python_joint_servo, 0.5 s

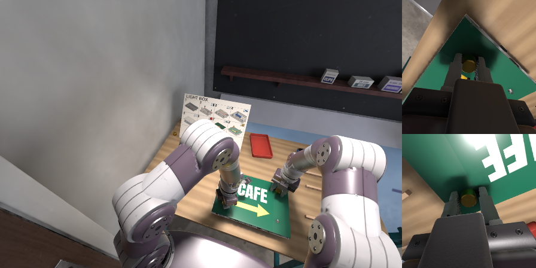R joints 3 35 22 94 1 29 -165, 466 -207 79, 0 1 -100, 31 95 0, 36. L joints -32 17 39 105 0 19 152, 334 16 79, 1 -1 -100, 87 50 0, 26. Torso joints 733. Base. Camera 20 25 792, 68 23 -70, 32 -95 0
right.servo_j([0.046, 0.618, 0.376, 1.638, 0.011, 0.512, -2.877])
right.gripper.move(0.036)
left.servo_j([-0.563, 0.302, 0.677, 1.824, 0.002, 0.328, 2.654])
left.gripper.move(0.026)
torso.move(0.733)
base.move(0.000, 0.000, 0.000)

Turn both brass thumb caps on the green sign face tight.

right.servo_j([0.044, 0.619, 0.382, 1.630, -0.005, 0.509, -2.106])
right.gripper.move(0.020)
left.servo_j([-0.558, 0.312, 0.678, 1.812, 0.010, 0.331, 1.915])
left.gripper.move(0.016)
